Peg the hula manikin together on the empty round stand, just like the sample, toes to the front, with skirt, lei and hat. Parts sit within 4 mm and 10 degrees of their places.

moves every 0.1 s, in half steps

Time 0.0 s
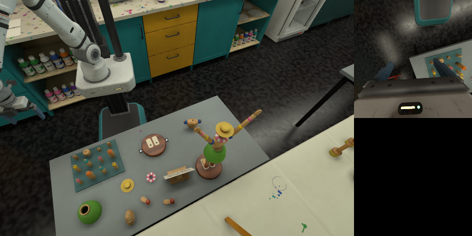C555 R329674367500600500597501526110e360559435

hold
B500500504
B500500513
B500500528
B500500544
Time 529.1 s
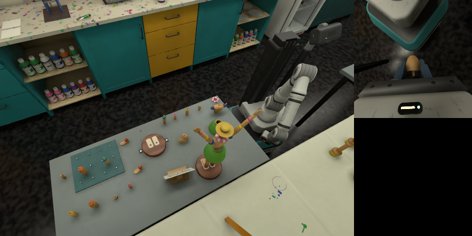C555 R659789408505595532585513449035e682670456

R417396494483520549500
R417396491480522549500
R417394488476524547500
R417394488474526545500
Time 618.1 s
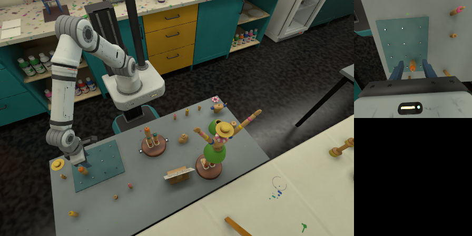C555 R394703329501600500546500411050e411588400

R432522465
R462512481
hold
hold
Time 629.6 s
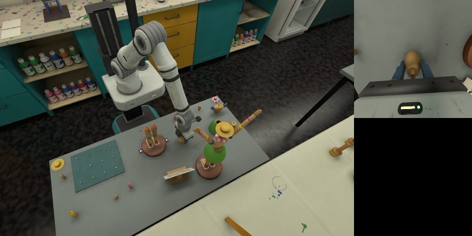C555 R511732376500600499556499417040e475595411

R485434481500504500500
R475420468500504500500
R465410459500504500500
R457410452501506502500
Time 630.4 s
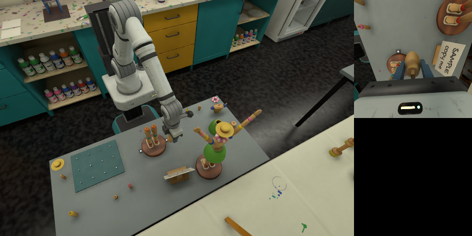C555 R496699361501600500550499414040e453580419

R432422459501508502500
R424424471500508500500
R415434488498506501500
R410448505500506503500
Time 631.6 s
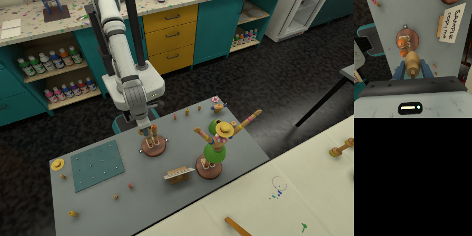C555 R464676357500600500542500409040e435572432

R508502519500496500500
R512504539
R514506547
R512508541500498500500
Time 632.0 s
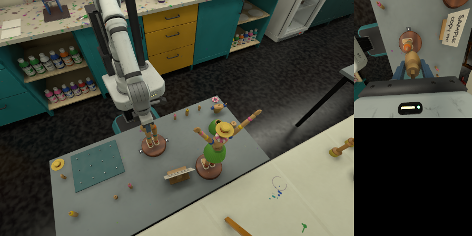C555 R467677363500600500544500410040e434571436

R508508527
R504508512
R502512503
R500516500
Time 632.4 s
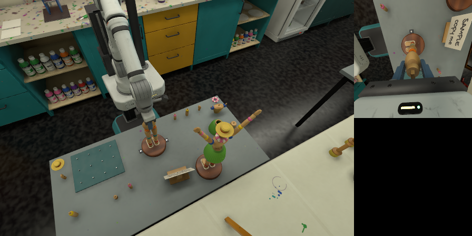C555 R468679367500600500544500410040e434570438

R500514500
R498512501
R500512500
R500510500
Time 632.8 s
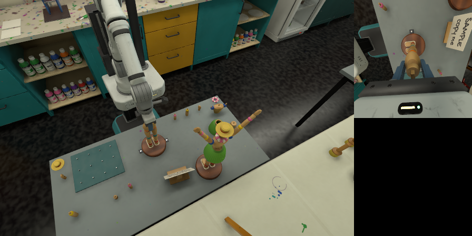C555 R468683367500600500544500410040e435571436

hold
hold
R500500500
hold
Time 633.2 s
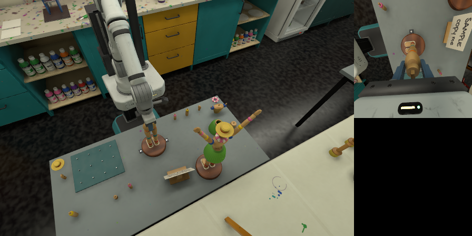C555 R468683367500600500544500410040e435571436

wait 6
R500500500500500500527
hold
hold
hold
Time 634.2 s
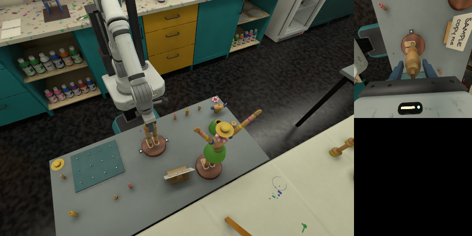C555 R468683367500600500544500410056e435571436

hold
hold
hold
hold
R500480500
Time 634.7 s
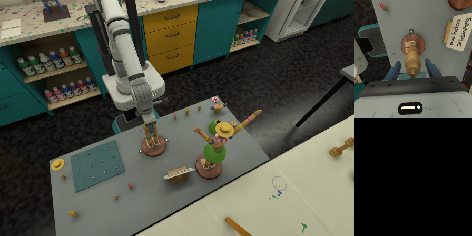C555 R468682367500600500544500410067e435571436

R500460500
R498438501
R502430503
R523452510
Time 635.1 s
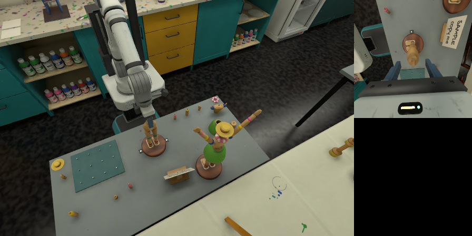C555 R469669368500600499544499410067e432569442

R547490521
R575522531
R594540539
R602548540
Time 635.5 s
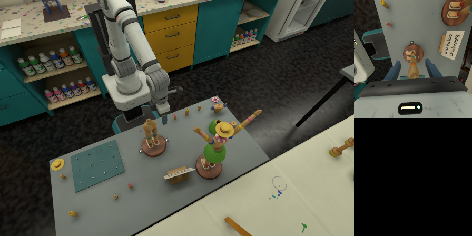C555 R486674375500600500544500410067e437570441

R605552537500498500500
R606552534
R607554533
R607554530
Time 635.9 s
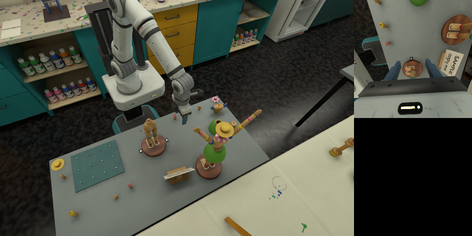C555 R509686382499600499545500411067e450574435

R609554529502498499500
R608554527
R609554526
R609554526
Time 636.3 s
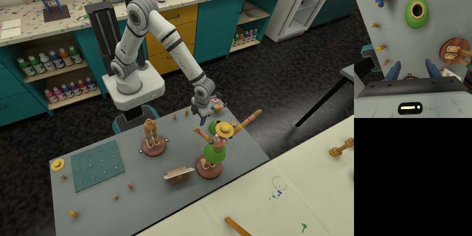C555 R532697388499600500546501411067e468582430

R609554526
R609552529
R606552529
R591544525
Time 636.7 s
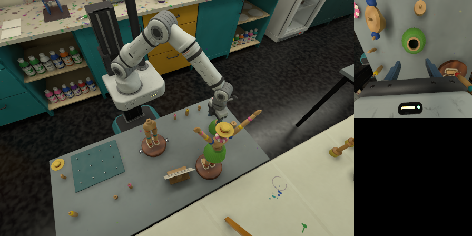C555 R553707394499600500546501411067e486595428

R569534520
R539518510
hold
hold
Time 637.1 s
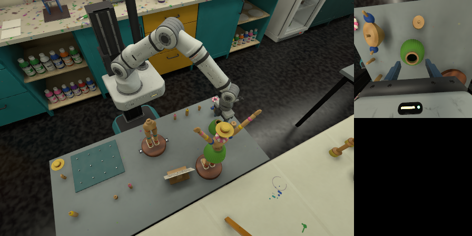C555 R562712396499600500546501411067e493601428

hold
R502516503499500498500
R503532508
R502534506
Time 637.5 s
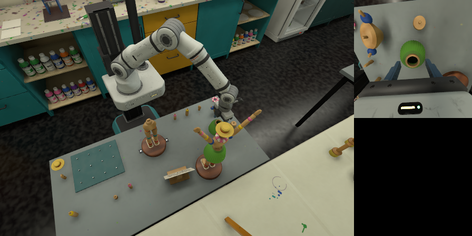C555 R563716397500600500546500411067e494602428

R500528503
R500516500
hold
hold
hold
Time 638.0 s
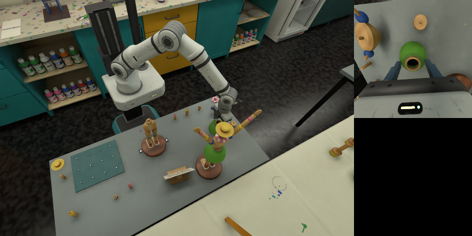C555 R563719397500600500546500411067e495604428

R497500500500500500460
R497500500500500500460
R500500500500500500460
hold
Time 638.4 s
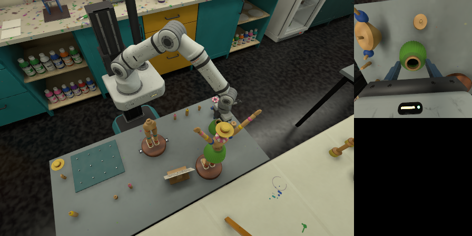C555 R563719397500600500546500411067e495604428

hold
hold
R500498500500500500460
R500498500500500500460
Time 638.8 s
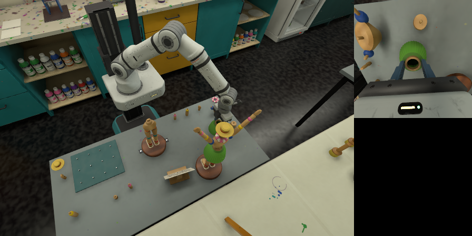C555 R563719397500600500546500411041e495604428

R500500500500500500460
R500500500500500500490
R500500500500500500490
R500500500500500500490
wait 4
R494478499
R488456497
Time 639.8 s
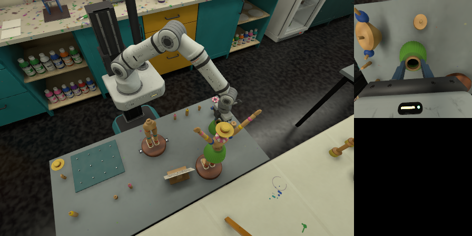C555 R562718397500600500546500411040e494603428

R465434491
R442424484
R422420482
R413420479
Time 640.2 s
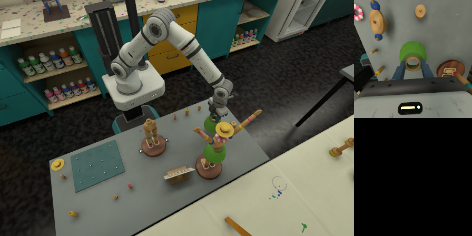C555 R553704395501600500546499411040e482591430

R412422478
R410424476
R410424476
R410422476
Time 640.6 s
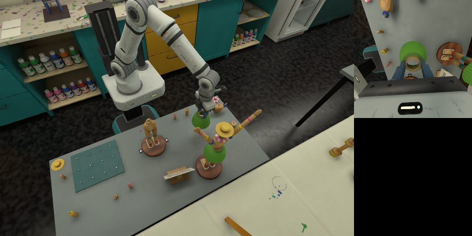C555 R534688390501600500546499411040e464579433

R412422475
R412422475
R412420475
R413420474
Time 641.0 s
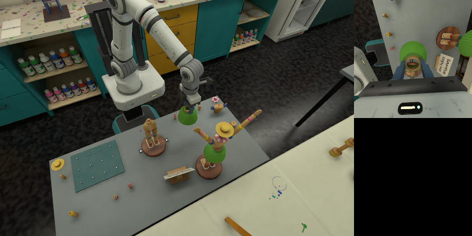C555 R512668384501600500546499411040e447572440

R414422471
R413424469501498502500
R409426467
R406434464
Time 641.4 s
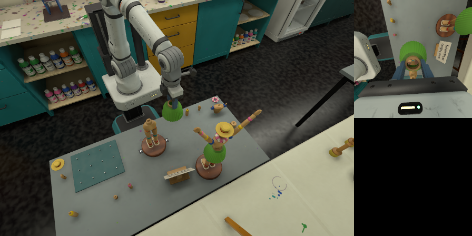C555 R493652378501600500547500412040e435569446

R401452461
R400472456
R414498461
R435516469
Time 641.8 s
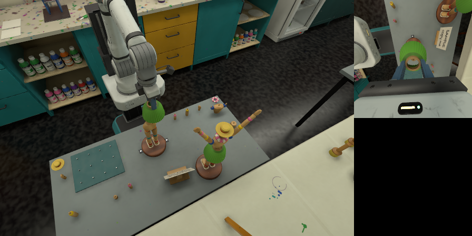C555 R474645371501600500547500411040e429568450

R465516481
hold
hold
hold
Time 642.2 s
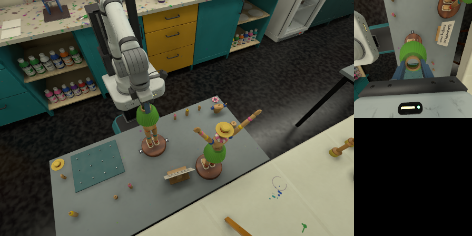C555 R468648367500600500547500412040e429568449

R499526498499500498500
R499552498
R502560499
R502554499
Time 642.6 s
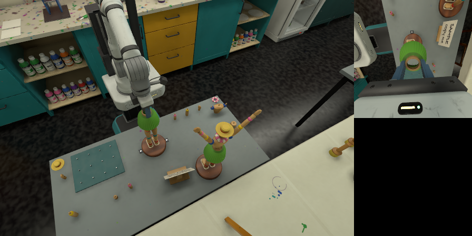C555 R468657367500600500547500412040e430568447

R500548500
R498542501
R500538500
R498534501
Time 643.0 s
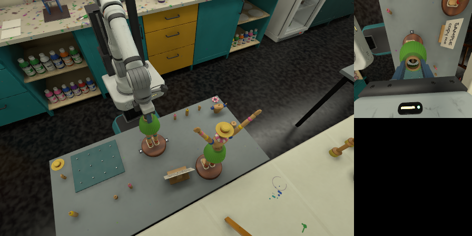C555 R468665367501600500547499412040e432569444

R500530500
R500524500
R500520500
R500516500
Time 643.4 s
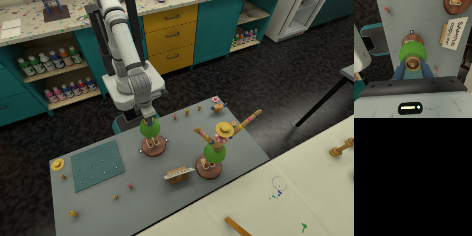C555 R468672367501600500547499412040e433569441

R500512500
R500510500
hold
hold
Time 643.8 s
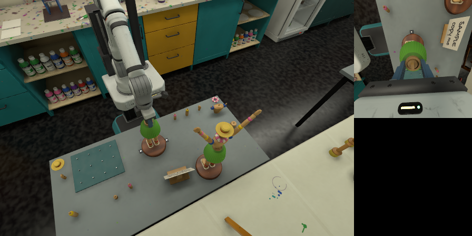C555 R468674367501600500547499412040e433570440

hold
R500502500500500500527
hold
hold
hold
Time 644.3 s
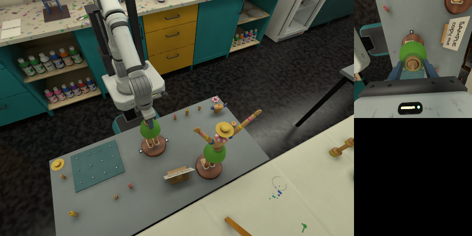C555 R468674367500600500547499412061e433570440

hold
hold
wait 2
R507488505500502500500
R519480511500504500500
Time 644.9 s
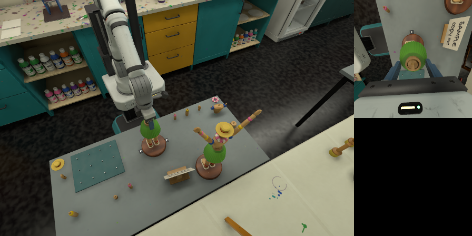C555 R469674367501600500546499411067e433570441

R545492526500506500500
R572514540500508500500
R589530549500508500500
R595536553500508500500
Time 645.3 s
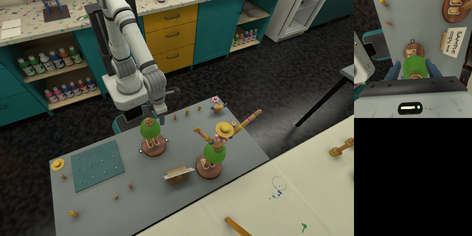C555 R480674374500600499542499409067e437570441

R594538556500508500500
R596540557500508500500
R594540559502508499500
R594540559502506499500
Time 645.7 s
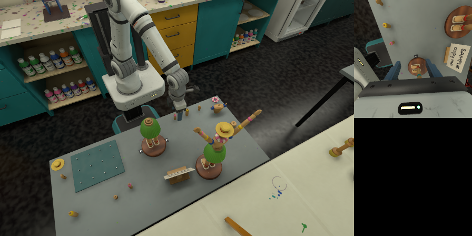C555 R503684387499600499536500407067e447572439

R592540560500506497500
R594538561500506497500
R594538561502506499500
R594540561500506500500
